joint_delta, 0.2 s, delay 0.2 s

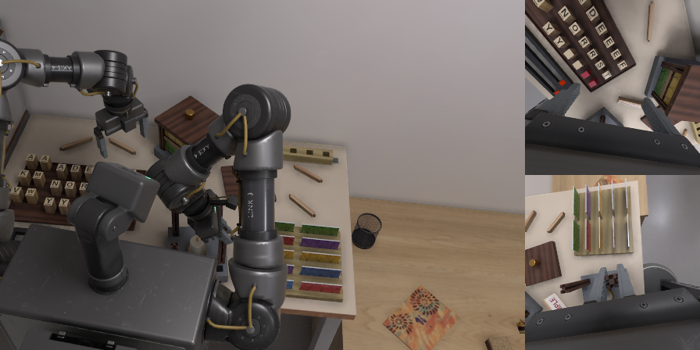R joints 137 -4 -114 139 -66 28 113, 341 -164 159, 14 -48 -87, -96 -27 -1, 17. L joints 133 12 -130 96 -57 39 -138, 540 150 200, 0 0 -100, 78 -62 0, 110. Torso joints 719. Base. Camera -410 -260 1266, 65 3 -76, 15 -98 10

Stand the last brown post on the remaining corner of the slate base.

R485486502506510495541483 L500501501502500498501500 B500500500
